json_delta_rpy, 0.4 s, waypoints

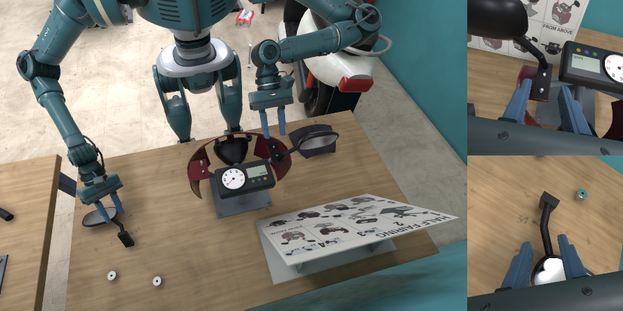R 470 -392 59, 72 8 -69, 50 -75 43, 34. L 436 137 254, 72 -4 -70, -6 -100 0, 36. Base. Camera 749 -83 786, -45 15 -88, 29 96 1

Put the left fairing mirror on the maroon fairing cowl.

{"right": {"position": {"x": 27.5, "y": -1.2, "z": -27.9}, "rotation": {"roll": 0.0, "pitch": 0.0, "yaw": -0.5}}, "left": {"position": {"x": 0.2, "y": 0.1, "z": -0.3}}}
